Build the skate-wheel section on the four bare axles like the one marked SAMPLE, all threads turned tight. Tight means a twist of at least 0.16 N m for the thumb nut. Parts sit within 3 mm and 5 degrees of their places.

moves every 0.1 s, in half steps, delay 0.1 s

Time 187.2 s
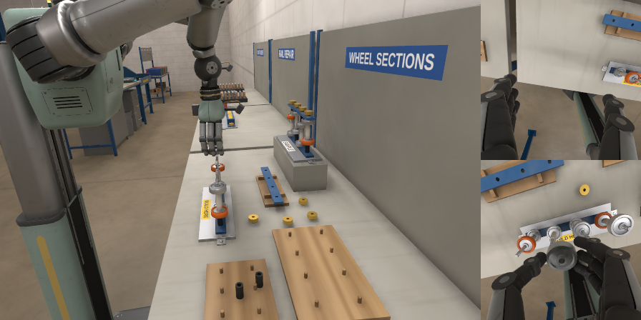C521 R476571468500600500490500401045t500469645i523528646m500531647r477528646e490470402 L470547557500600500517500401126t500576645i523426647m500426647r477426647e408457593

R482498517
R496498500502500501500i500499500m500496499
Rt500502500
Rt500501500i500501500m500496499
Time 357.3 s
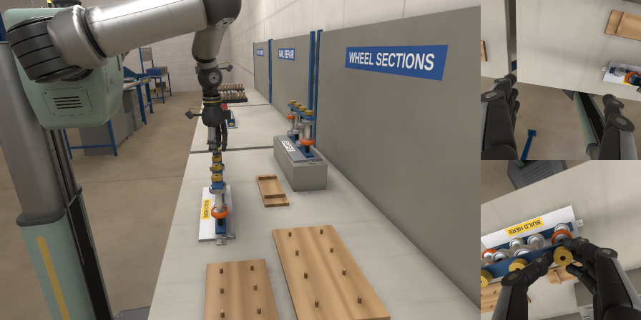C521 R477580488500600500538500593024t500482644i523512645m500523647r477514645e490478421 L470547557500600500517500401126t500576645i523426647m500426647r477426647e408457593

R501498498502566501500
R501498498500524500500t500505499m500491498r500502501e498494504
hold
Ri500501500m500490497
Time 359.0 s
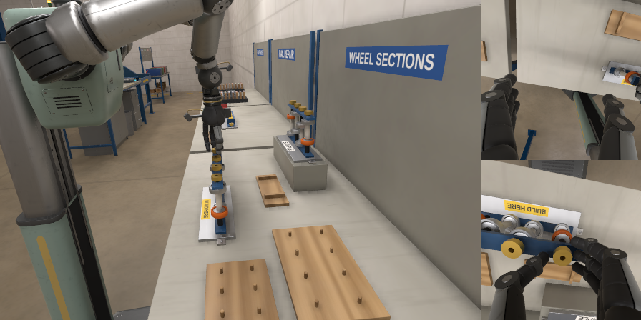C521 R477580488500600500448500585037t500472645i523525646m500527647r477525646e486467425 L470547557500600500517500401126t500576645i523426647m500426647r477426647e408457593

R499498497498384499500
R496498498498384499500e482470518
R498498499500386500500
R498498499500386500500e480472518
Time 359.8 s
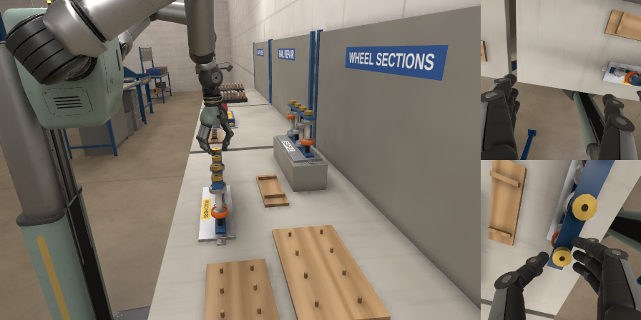C521 R477580488500600500426500433037t500472645i523525646m500526647r477526646e477454433 L470547557500600500517500401126t500576645i523426647m500426647r477426647e408457593

R496500498500386500500e491492511
R499500497501384498500e498500504
R497500497501384498500e498500504
R497498497498384499500e502504501
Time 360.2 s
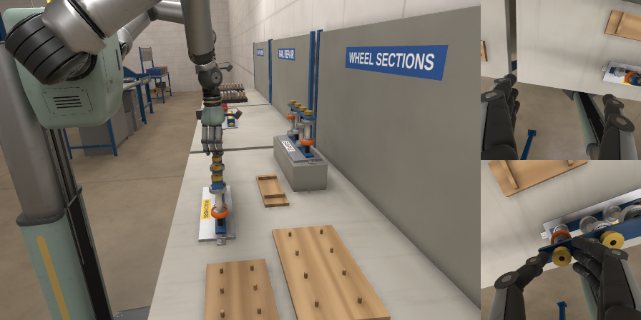C521 R477580489500600500504500400037t500472645i523525646m500526647r477526646e476453434 L470547557500600500517500401126t500576645i523426647m500426647r477426647e408457593

R497498497498384499500
R497498497500384500500e500502500
R497498497500384500500e506506496
R497498497500384500500e502502501
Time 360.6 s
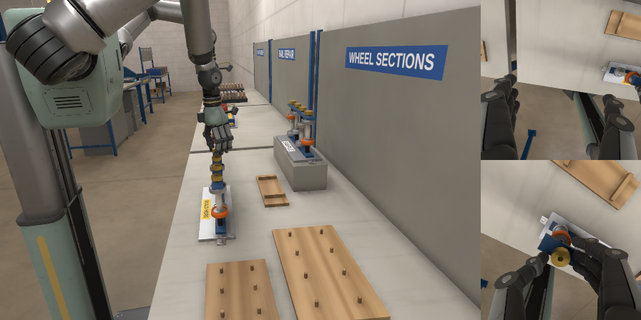C521 R477580488500600500579500439037t500472645i523525646m500526647r477526646e476453434 L470547557500600500517500401126t500576645i523426647m500426647r477426647e408457593

R497498497498384499500
R497498497498390499500
R497498497500432500500
R497498497500476500500
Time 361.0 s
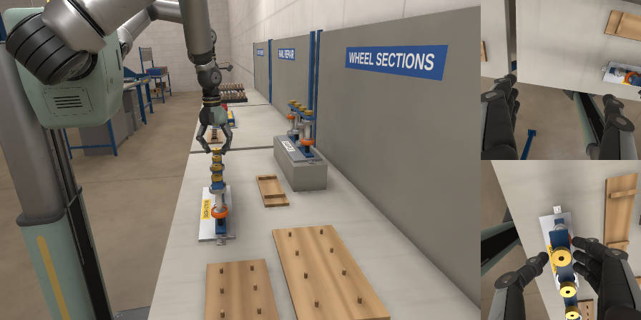C521 R477580488500600500599500515037t500472645i523525646m500526647r477526646e472450436 L470547557500600500517500401126t500576645i523426647m500426647r477426647e408457593

hold
hold
hold
hold
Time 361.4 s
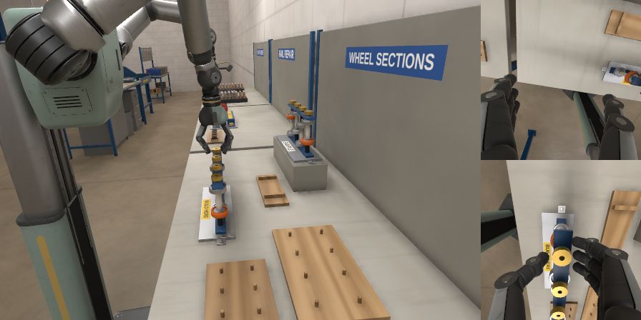C521 R477580488500600500598500520037t500472645i523525646m500526647r477526646e472450436 L470547557500600500517500401126t500576645i523426647m500426647r477426647e408457593

R498498499500502500500t500504500i500498500m500497500r500497500e508508497
Rt500505500i500496500m500495500r500495500e512512492
R498500499502504501500t500505500
R499500497500510500500t500505500i500496500m500495500r500495500e515514491
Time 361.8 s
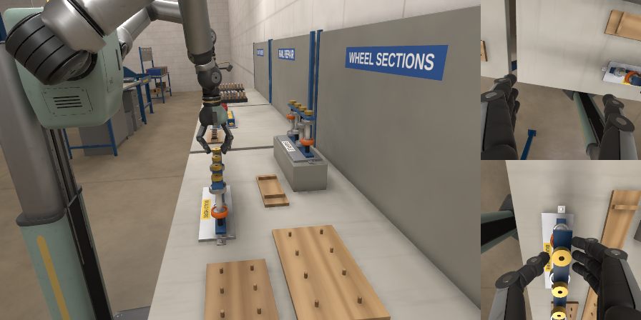C521 R477580488500600500598500518030t500475645i523523646m500523647r477523646e474451435 L470547557500600500517500401126t500576645i523426647m500426647r477426647e408457593

R499498497500536500500t500505500i500496500m500495500r500496500
R499498497501566498500m500499500
R498498499501592498500t500511496i500496499m500494498r500496499
R498498499502608501500t500522490i500491497m500488496r500490497
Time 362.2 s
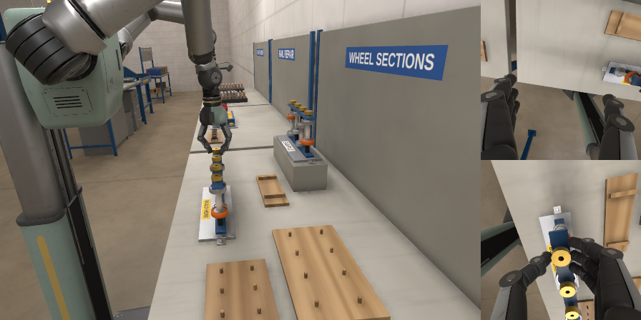C521 R477580488500600500598500483026t500478645i523519646m500522647r477518646e478455432 L470547557500600500517500401126t500576645i523426647m500426647r477426647e408457593

R499500497502614501500t500526487i500489496m500485494r500488495
R502498496500616500500t500521490i500493497m500485495r500492497
R504498495500616500500t500519492i500496499m500483495e518528488
R502498494501614498500t500515494i500500501m500483495r500501501
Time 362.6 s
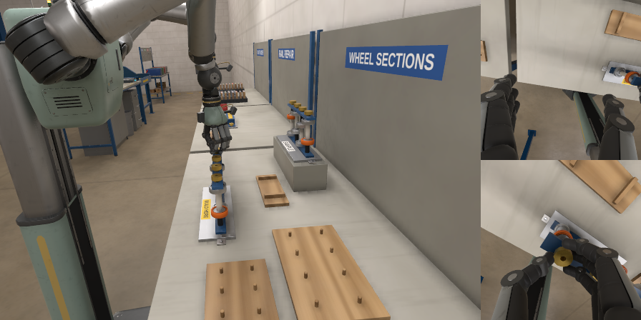C521 R477580489500600500551500414023t500483644i523509642m500523647r477508642e483462428 L470547557500600500517500401126t500576645i523426647m500426647r477426647e408457593

R503496493501614498500t500513495i500502501m500484495
R501498492502616501500t500512496m500487497r500503502
R500498494502618501500t500510496i500503501m500489497r500503501e514528486
R500498494500616500500t500509497i500503502m500490498r500504502
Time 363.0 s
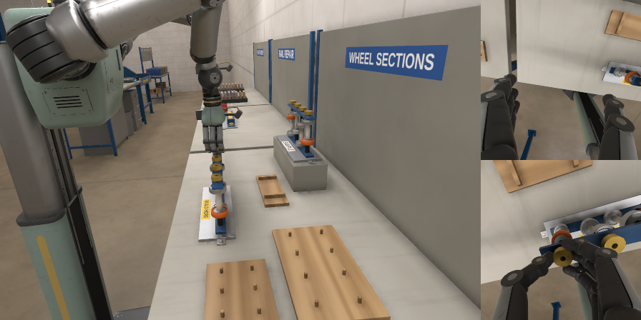C521 R477580489500600500466500406023t500482644i523511643m500522647r477510644e487469425 L470547557500600500517500401126t500576645i523426647m500426647r477426647e408457593

R499498493500614500500t500507498i500504502m500491498e509522493
R499498493500614500500m500490498r500503501
R498498495501616498500t500506498m500492498e509522493
R498498495501616498500t500505498i500502500r500502500
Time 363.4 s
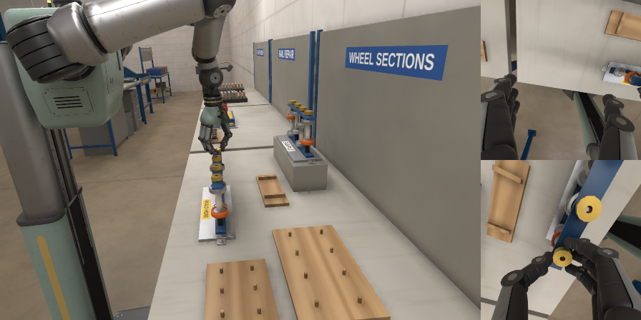C521 R478580489500600500406500465024t500481645i523514645m500523647r477513645e489474423 L470547557500600500517500401126t500576645i523426647m500426647r477426647e408457593

R498498495502614501500t500504498i500502500m500493498r500502500
R498500495502618501500e507522492
R498500495500616500500t500505498m500491497e502508501
R497498497500616500500t500508498i500498500m500489497r500498500e498496506
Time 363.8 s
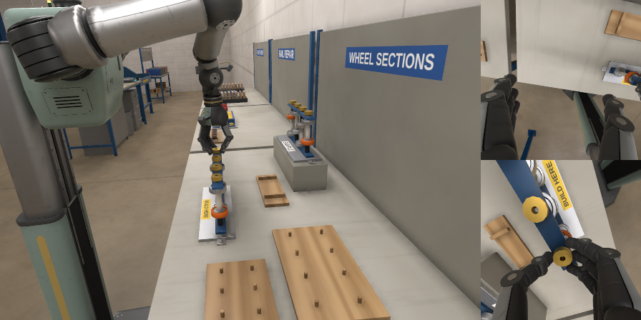C521 R478580488500600500413500550025t500481645i523516645m500523647r477515645e490478422 L470547557500600500517500401126t500576645i523426647m500426647r477426647e408457593

R497498497501616498500t500511496i500496499m500487496r500496499e499502502
R497498497501616498500t500513495m500487496e498498504
R499498497502616501500t500512496e499500502
R498498499502616501500t500509497m500489497e499496502
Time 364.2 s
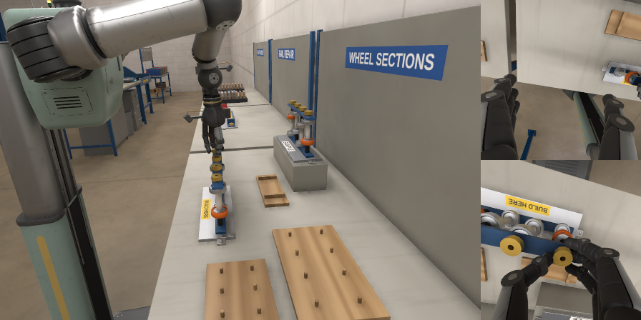C521 R477580488500600500483500599023t500482644i523513645m500523647r477512645e490478422 L470546557500600500517500401126t500576645i523426647m500426647r477426647e408457593

R498498499502616501500t500508497i500501500r500501500e499500502
R498498499501608498500t500506498i500502501m500490498r500502501
R501498498501568498500t500505498m500491498
R501498498500524500500t500505499i500502501r500502501
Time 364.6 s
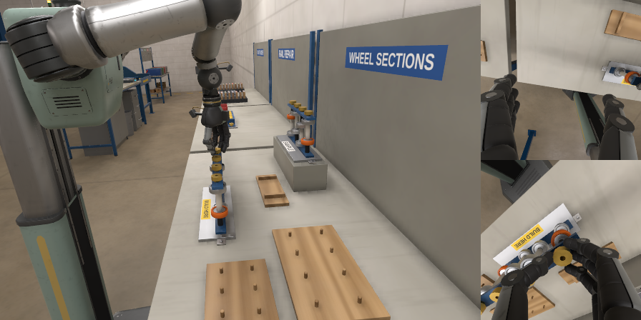C521 R477580488500600500559500581024t500481645i523514645m500523647r477513645e491479422 L470547557500600500517500401126t500576645i523426647m500426647r477426647e408457593

Rm500492498
Ri500502500
Rt500504499i500501500m500494499
Rt500501500i500499500m500498500
R502500496500496500500t500499500i500499500m500501500
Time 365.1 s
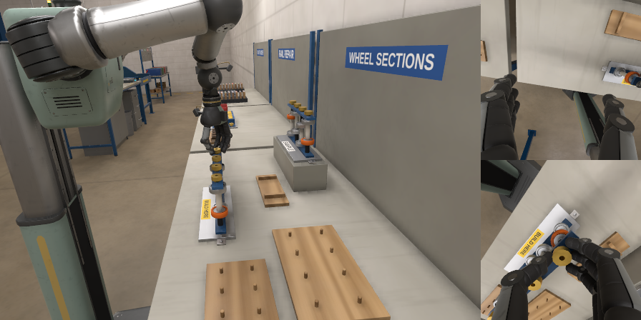C521 R477580488500600500563500578025t500480645i523516646m500522647r477514646e491479422 L470547557500600500517500401126t500576645i523426647m500426647r477426647e408457593

Ri500501500
R499500497500492500500t500499500r500501500
R497498497500464500500i500502500m500501500r500502500e497488503
R497498497500434500500t500497499i500503500m500503500r500504500
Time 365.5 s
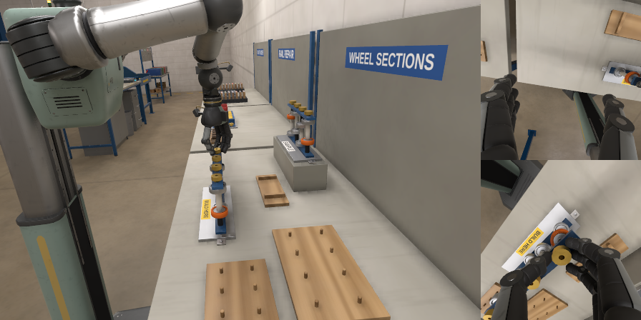C521 R477580488500600500552500586028t500478646i523516646m500523647r477515646e490478422 L470547557500600500517500401126t500576645i523426647m500426647r477426647e408457593

R498498499500408500500t500494499i500508500m500506499r500510500
R498498499500392500500i500508501m500505500r500510501e490470509
R498498499500386500500i500507501m500502500
R499498497500386500500m500499500
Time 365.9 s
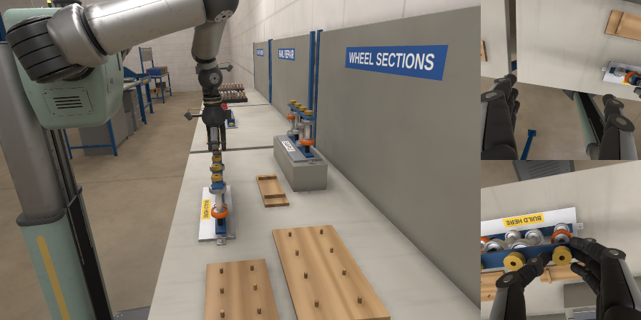C521 R477580488500600500478500598037t500473645i523524646m500528647r477524646e488472423 L470547557500600500517500401126t500576645i523426647m500426647r477426647e408457593

R499498497500384500500e487470512
R501498498500384500500m500498499r500501500
R499498497498384499500
R498500499500386500500m500499500e484472517
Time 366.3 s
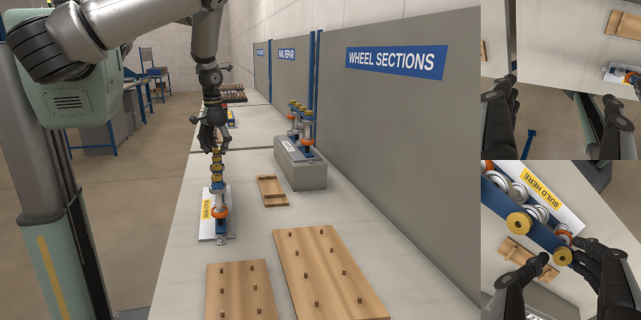C521 R478580488500600500411500546036t500473645i523525647m500526646r477525646e485466426 L470547557500600500517500401126t500576645i523426647m500426647r477426647e408457593

R498500499500384500500
R498498499500386500500
R498498499500384500500e479472519
R498498499500386500500
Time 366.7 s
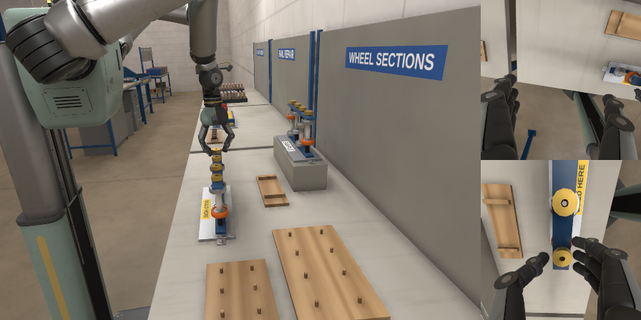C521 R478580488500600500408500461036t500473645i523525647m500526647r477526646e481459430 L470547557500600500517500401126t500576645i523426647m500426647r477426647e408457593

R496498498501384498500
R496498498501384498500e472472525
R498498499498386499500e485484515
R496498498498386499500
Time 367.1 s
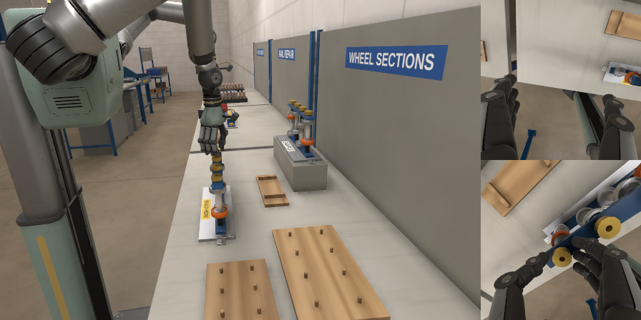C521 R477580489500600500471500404036t500473645i523525647m500526647r477526646e477454434 L470547557500600500517500401126t500576645i523426647m500426647r477426647e408457593

R497500497500386500500e500500500
R497498497500384500500e503504497
R497498497500384500500e503504499
R497498497500386500500e502504501
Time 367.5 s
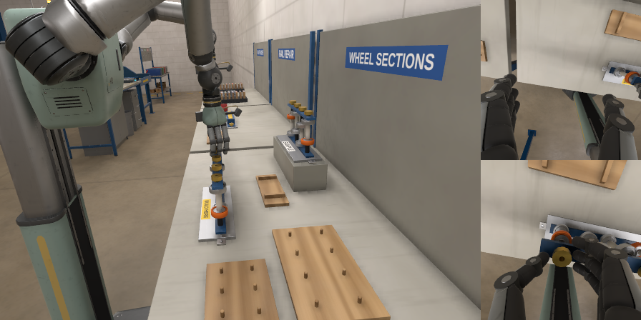C521 R477580489500600500554500416036t500473645i523525647m500526647r477526646e476453434 L470547557500600500517500401126t500576645i523426647m500426647r477426647e408457593

R497500497498384499500e498500504
R497498497498384499500e502504501
R497498497500386500500
R500500496500394500500
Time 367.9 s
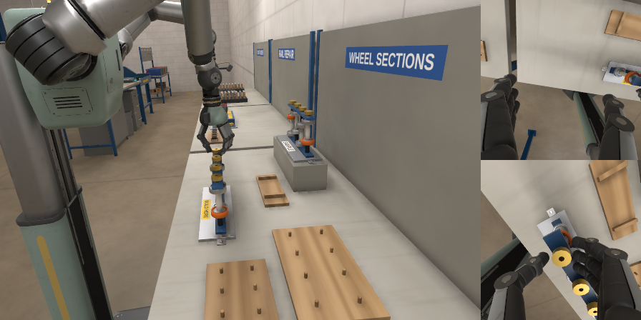C521 R477580488500600500599500488036t500473645i523525647m500526647r477526646e476453434 L470547557500600500517500401126t500576645i523426647m500426647r477426647e408457593

R500498496500434500500
R497498497500476500500
hold
hold
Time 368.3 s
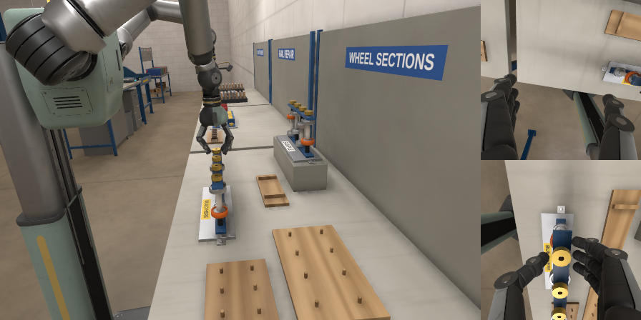C521 R477580488500600500598500518036t500473645i523525647m500526647r477526646e474451435 L470547557500600500517500401126t500576645i523426647m500426647r477426647e408457593

Rt500501500i500498500m500498500r500499500
R496498498500502500500t500505500i500495500m500494500r500495500
R496498498500504500500t500508500i500492500m500491500r500492500
R496498498500510500500t500511500i500490500m500489500r500489500
R496498498500536500500t500502499i500499499m500498499r500500499
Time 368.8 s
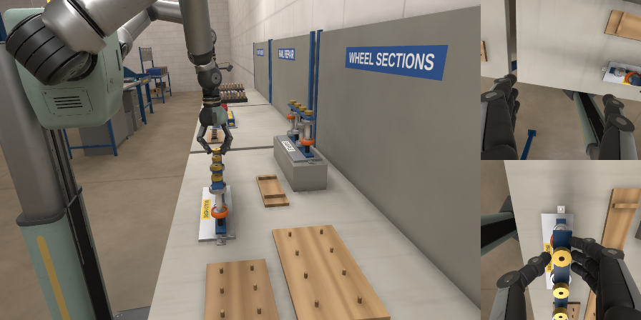C521 R477580488500600500599500514025t500478645i523519647m500521648r477519647e474451435 L470547557500600500517500401126t500576645i523426647m500426647r477426647e408457593

R497500497502566501500t500510496i500497498m500494497r500497498
R499500497503592499500t500521489i500492496m500486494r500493496
R498498499501608498500t500527485i500487495m500482493r500487495
R501498498500616500500t500525487i500490496m500481493r500490496
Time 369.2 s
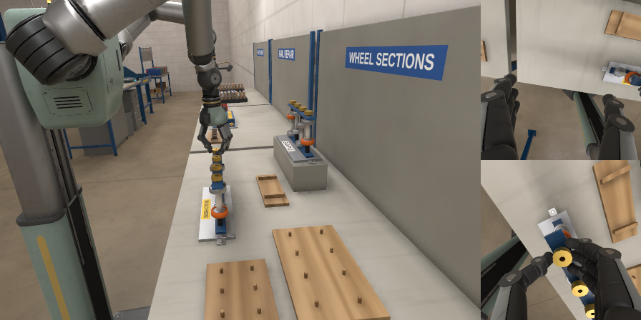C521 R476580489500600500587500451023t500483643i523511643m500523647r477512643e479456432 L470547557500600500517500401126t500576645i523426647m500426647r477426647e408457593

R503496497502618501500t500526487i500491497m500476492r500491497
R504496495502620501500t500524488i500495499m500474491r500495499
R505496493500620500500t500524488e518528488
R503496493500618500500t500524488i500498500m500473491r500498500e515526489
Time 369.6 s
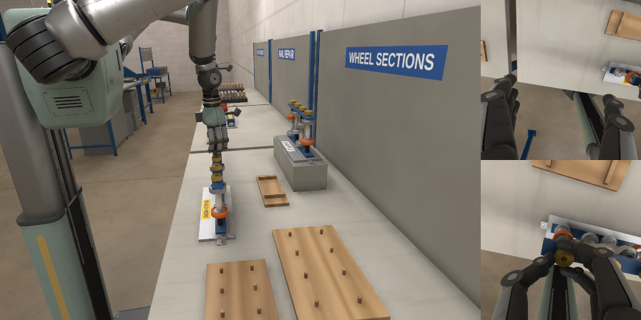C521 R477580490500600500517500401022t500484643i523503641m500524647r477504641e484463428 L470547557500600500517500401126t500576645i523426647m500426647r477426647e408457593

R501496492500618500500t500525487i500498500r500498500e517530485
R501496492502618501500m500472490e518532483
R499498491503618499500e517534485
R497498490501618498500e513530488
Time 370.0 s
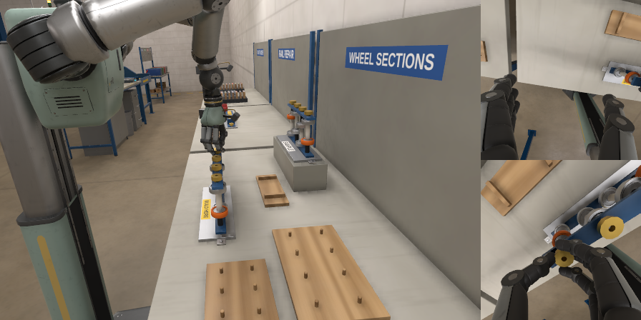C521 R478580489500600500434500425022t500484643i523501641m500524647r477502641e487470425 L470547557500600500517500401126t500576645i523426647m500426647r477426647e408457593

R497496490500618500500
R497496492502616501500
R495498491503618499500
R494498493501618498500e509528493
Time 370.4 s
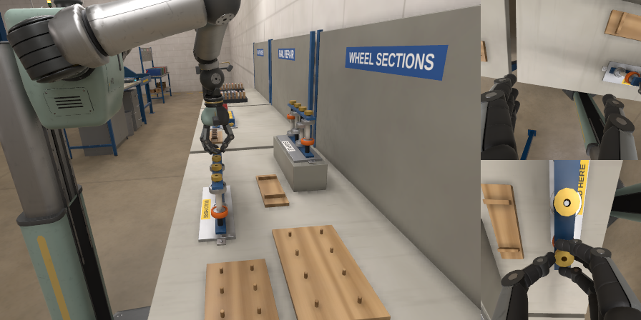C521 R478580488500600500400500504022t500484643i523501641m500524647r477502641e490477422 L470547557500600500517500401126t500576645i523426647m500426647r477426647e408457593

R493496495500618500500e502508501
R494498500503620499500t500525487i500499500m500469488r500497499e499500502
R496498500501620498500e501506503
R494498500500620500500t500524488r500498499e498498504
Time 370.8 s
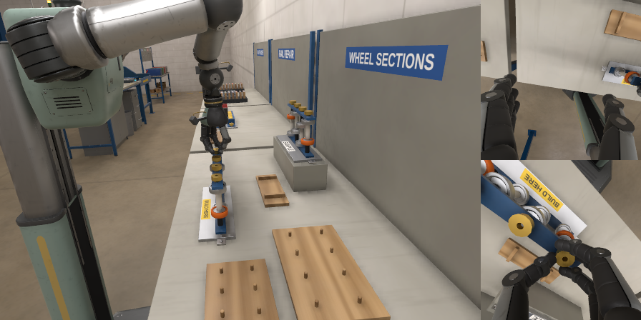C521 R478580487500600500440500580023t500486643i523501641m500526648r477501640e491479421 L470547557500600500517500401126t500576645i523426647m500426647r477426647e408457593

R493498501502620501500
R490498503503620499500m500466487r500501501e498498504
R494498504501610498500t500522489m500468488e499498508
R496500505500570500500
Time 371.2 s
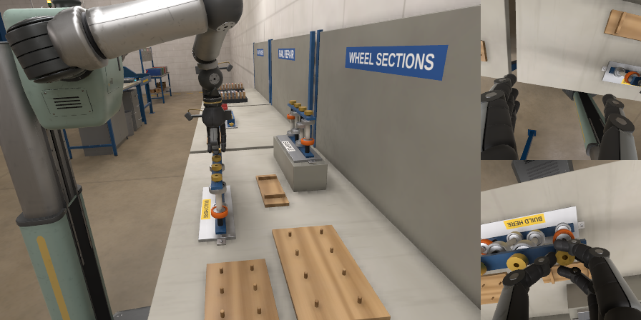C521 R477580487500600500521500598023t500486643i523498640m500526648r477501641e490479421 L470546556500600500517500401126t500576645i523426647m500426647r477426647e408457593

R498500506t500521490i500503502m500467487r500501501
Rt500520491i500506504r500501501
R498500506501502498500t500519491i500507504m500468488r500502501
Ri500508504m500469488
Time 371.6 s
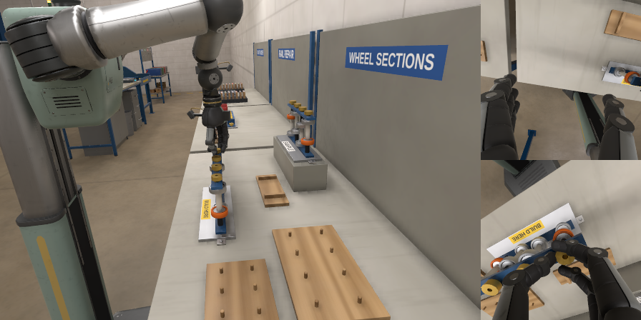C521 R477580487500600500533500595023t500485643i523496639m500525648r477502642e491479421 L470547556500600500517500401126t500576645i523426647m500426647r477426647e408457593

Rt500518493i500509505m500470489r500502501
Rt500513495i500507504m500477493
R498498506t500505498i500502501m500492498r500499500
Rt500500499i500501500m500501500r500499500
Rt500500499r500500499
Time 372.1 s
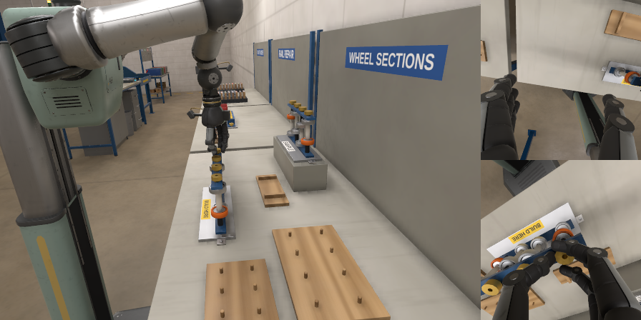C521 R477580487500600500533500594025t500483644i523496638m500526648r477503642e491479421 L470547557500600500517500401126t500576645i523426647m500426647r477426647e408457593

R498498504t500500499i500502501m500501500r500501500
R497496501i500503501m500501500r500502500
R497488501t500499499i500506501m500504499r500504500e496484500
R498460499t500495500i500515504m500505499r500512502e487452499
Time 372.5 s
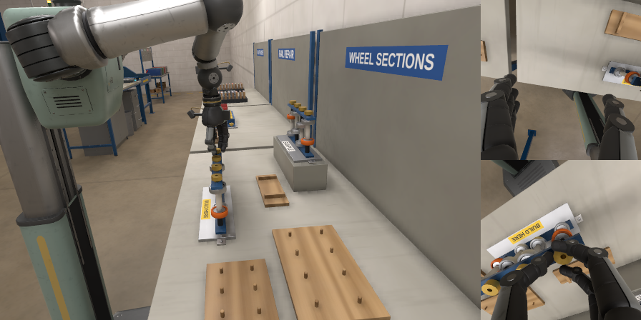C521 R477579488500600500533500594029t500480644i523498639m500527648r477504642e490478421 L470547557500600500517500401126t500576645i523426647m500426647r477426647e408457593

R498430495t500489500i500523506m500507499r500519504e483430489
R499414476t500486501i500524506m500507499r500522504
R500414452t500486501i500524505m500509499r500520503e489442443
R502424432t500487500i500520502m500510499r500517501e481434430
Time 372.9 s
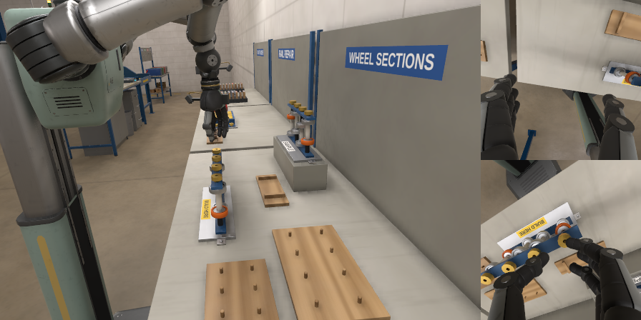C521 R477562483501600500533500594049t500469645i523523645m500535647r477526646e487464414 L470547557500600500517500401126t500576645i523426647m500426647r477426647e408457593

R503438424t500491500i500515501r500512500e477438424
R502466449t500495500m500503500
Rm500499500r500504500
hold
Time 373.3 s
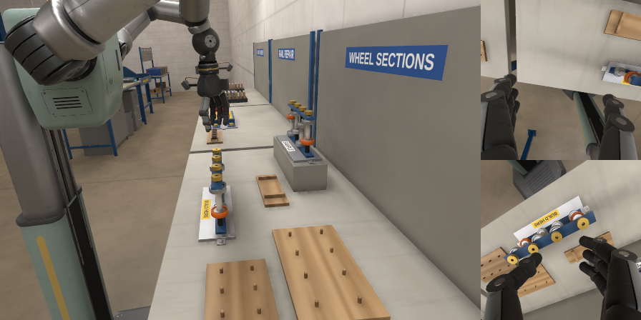C521 R478554472500600501533499594063t500461645i523537646m500541647r477537646e484456403 L470546556500600500517500401126t500576645i523426647m500426647r477426647e408457593

Rm500497500
hold
Rm500498500
R497498492
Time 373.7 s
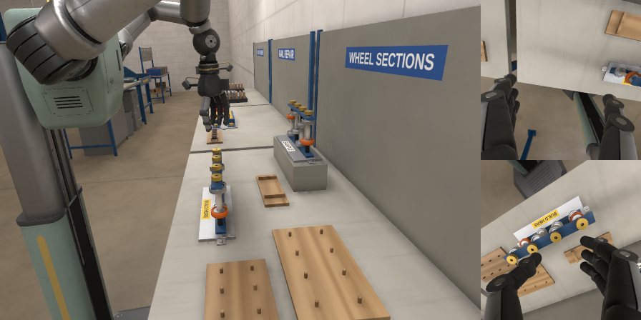C521 R478554473500600500533500594061t500461645i523537646m500539647r477538646e484456403 L470547557500600500517500401126t500576645i523426647m500426647r477426647e408457593

hold
hold
R499500497
hold
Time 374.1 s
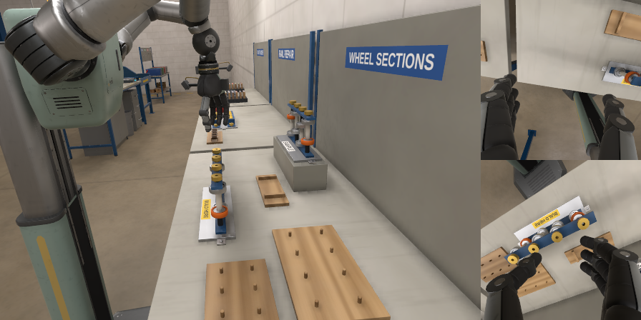C521 R478554472500600500533500594060t500461645i523537646m500538647r477538646e484456403 L470547557500600500517500401126t500576645i523426647m500426647r477426647e408457593

hold
R497498497
hold
hold
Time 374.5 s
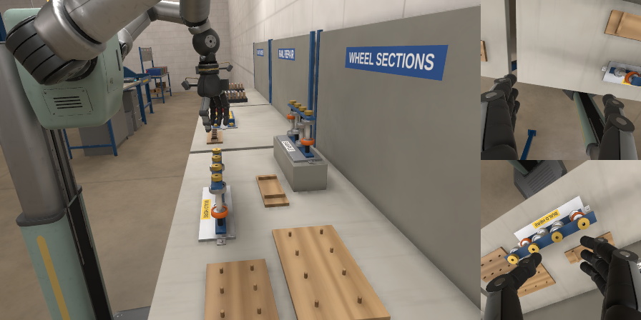C521 R478554472500600500533500594060t500461645i523537646m500538647r477538646e484456403 L470547557500600500517500401126t500576645i523426647m500426647r477426647e408457593

hold
hold
hold
hold
